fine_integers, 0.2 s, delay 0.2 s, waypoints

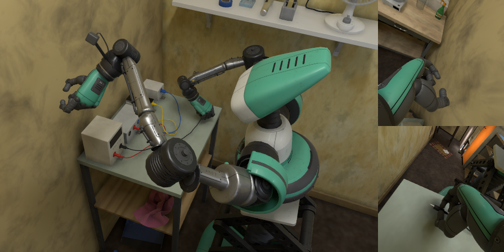R 363 -358 816, 1 -17 -99, -99 11 -3, 0, tips 17 36 106, 19 57 107, 6 45 64, -10 42 56, -22 42 51. L 625 260 1294, 88 7 -46, 27 -88 39, 14, tips 17 -27 107, 17 -67 108, 6 -44 74, -10 -40 66, -22 -39 60. Base. Camera 69 861 1901, 21 -70 -68, -94 -34 6
36290,-35842,81623,20127,-22595,2042,0,1747,3603,10551,1873,5667,10728,646,4463,6354,-1011,4216,5644,-2194,4161,5110,62492,25976,129411,24442,6626,15122,1378,1740,-2682,10653,1720,-6738,10758,645,-4381,7415,-966,-4031,6562,-2171,-3949,5958,0,0,0

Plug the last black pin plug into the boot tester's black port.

38993,-34483,83217,24561,-17611,2362,0,1747,4003,10451,1925,5374,10535,648,4465,6344,-1051,4143,5703,-2135,4092,5136,62511,25998,129305,24532,6635,15032,1404,1605,-2586,10688,1685,-6749,10751,644,-4389,7384,-967,-4032,6567,-2114,-3924,5922,-7,9,1
